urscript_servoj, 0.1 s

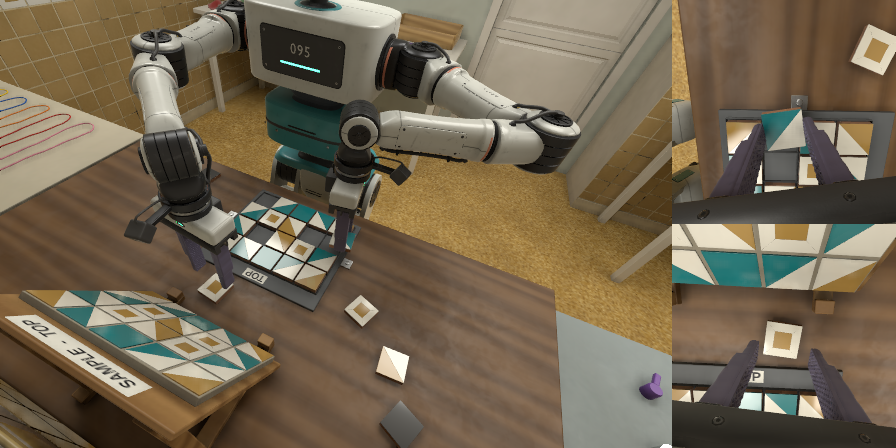R joints 92 -8 -95 44 -85 88 -123, 555 43 52, -1 0 -100, -9 -100 0, 62. L joints 89 59 -88 127 -90 91 -12, 357 225 59, 0 1 -100, 99 16 0, 47. Torso joints 351. Base. Camera 792 360 555, -66 -24 -71, -42 90 9
servoj([1.5986, -0.1362, -1.6598, 0.7618, -1.4753, 1.5320, -2.1523]) # right
rq_move(132) # right
servoj([1.5539, 1.0224, -1.5433, 2.2228, -1.5745, 1.5938, -0.2071]) # left
rq_move(162) # left
set_torso([0.351])
set_base([0.000, 0.000, 0.0000])

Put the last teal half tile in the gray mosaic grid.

servoj([1.5961, -0.1651, -1.6644, 0.7098, -1.4828, 1.5268, -2.1677]) # right
servoj([1.5530, 0.9703, -1.5499, 2.2264, -1.5748, 1.5787, -0.2748]) # left
rq_move(181) # left
